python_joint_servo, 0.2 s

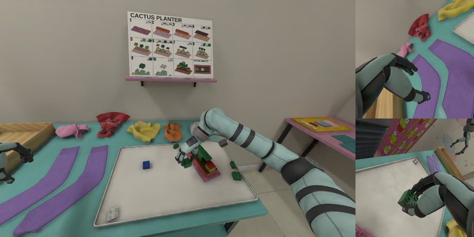R joints 69 59 -40 96 138 -98 -23, 511 -161 106, 0 1 -100, -16 99 1, 26, tips 13 19 104, 18 57 105, 4 58 105. L joints 139 98 -123 119 -120 64 -141, 522 336 186, 0 0 -100, -100 -8 0, 53, tips 13 -6 104, 18 -72 106, 3 -72 105. Torso joints 164. Base. Head -15 18. Camera 209 -23 502, 83 -24 -51, -25 -97 6
right.servo_j([1.199, 1.030, -0.695, 1.668, 2.405, -1.702, -0.402])
right.gripper.move(0.026)
right.move_thumb(0.013, 0.019, 0.104)
right.move_index(0.018, 0.057, 0.105)
right.move_middle(0.004, 0.058, 0.105)
left.servo_j([2.422, 1.716, -2.148, 2.083, -2.086, 1.116, -2.455])
left.gripper.move(0.053)
left.move_thumb(0.013, -0.006, 0.104)
left.move_index(0.018, -0.072, 0.106)
left.move_middle(0.003, -0.072, 0.105)
torso.move(0.164)
base.move(0.000, 0.000, 0.000)
head.move(-0.257, 0.310)

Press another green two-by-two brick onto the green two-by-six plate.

right.servo_j([1.241, 1.070, -0.693, 1.511, 2.528, -1.832, -0.488])
right.gripper.move(0.011)
right.move_thumb(0.015, 0.041, 0.097)
right.move_index(0.017, 0.042, 0.100)
right.move_middle(0.004, 0.050, 0.103)
left.move_thumb(0.013, -0.007, 0.105)
head.move(-0.257, 0.311)
